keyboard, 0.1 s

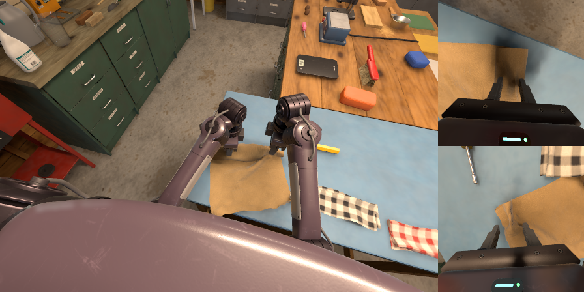R 197 553 338, 3 100 7, -27 7 -96, 50. L 39 599 350, 0 100 1, 3 -1 100, 35. Base. Camera 1517, 0 86 52, 100 0 0

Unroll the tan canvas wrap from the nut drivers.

L> f1 x1
